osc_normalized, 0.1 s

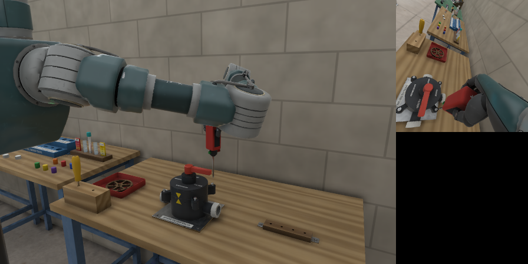R 574 -208 302, 0 -2 -100, 41 91 -2, 37, tips 15 20 124, 20 71 126, 4 72 126, -12 66 122, -28 68 109. Base. Camera -272 -641 538, 84 49 -24, 50 -86 -1

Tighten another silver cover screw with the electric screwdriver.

[0.000, 0.000, -0.006, 0.000, 0.000, 0.000, 0.55, 0.000, 0.000, 0.000, 0.000, 0.000, 0.000, 0.000, 0.000, 0.000, 0.000, 0.000, 0.000, 0.000, 0.000, 0.000, 0.000, 0.000, 0.000]
